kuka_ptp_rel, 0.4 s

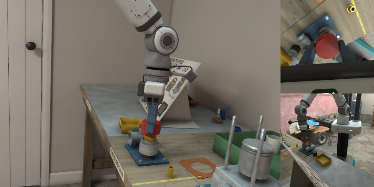R joints 25 40 95 0 46 -152, 579 -243 102, -1 0 -100, -79 -61 1, 51. Torso joints 484. Camera 123 -641 307, 70 69 -20, 71 -69 10

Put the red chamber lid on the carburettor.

PTP_REL {A1 0.03, A2 1.60, A3 0.41, A4 -0.01, A5 -2.03, A6 -0.02}
GRIP(40.8)
